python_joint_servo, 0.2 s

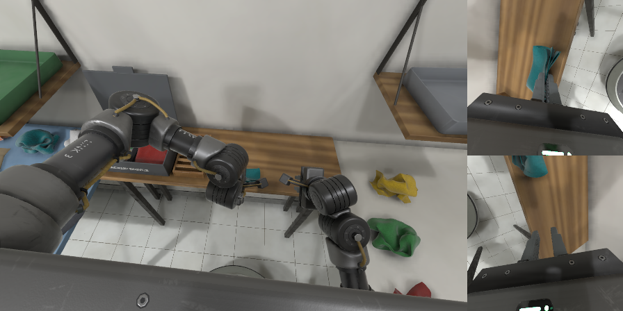R joints -2 5 -16 132 -9 -95 -65, 447 -170 98, 56 9 -82, 83 0 56, 24. L joints 73 5 -109 112 -75 -62 102, 457 8 61, 58 -20 -79, -81 0 -59, 4. Torso joints 794. Base. Head 6 54. Camera 122 7 679, 58 6 -81, 10 -99 0
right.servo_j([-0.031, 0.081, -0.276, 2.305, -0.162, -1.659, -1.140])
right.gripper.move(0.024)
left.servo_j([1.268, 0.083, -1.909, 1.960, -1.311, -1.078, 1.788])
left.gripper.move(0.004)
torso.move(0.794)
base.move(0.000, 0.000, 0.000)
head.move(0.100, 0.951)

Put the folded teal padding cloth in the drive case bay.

right.servo_j([-0.030, 0.080, -0.276, 2.306, -0.162, -1.660, -1.139])
left.servo_j([1.386, 0.101, -1.901, 1.959, -1.239, -0.867, 1.756])
